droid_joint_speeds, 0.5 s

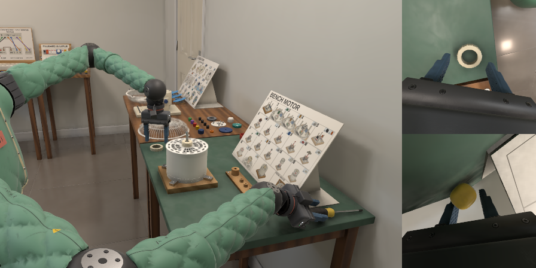R joints 82 49 -94 93 -162 35 100, 1020 -269 26, 91 17 -39, -1 92 39, 40. L joints 109 63 -113 126 93 -80 -54, 616 299 46, 0 -1 -100, -91 41 0, 72. Torso joints 515. Camera 511 -947 540, 21 91 -35, 98 -22 3

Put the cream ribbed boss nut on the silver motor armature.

[0.13, 0.10, -0.05, 0.12, 0.21, 0.02, -0.11, 0.64, 0.00, 0.00, 0.00, 0.00, -0.01, 0.00, 0.00, 0.35, 0.004]
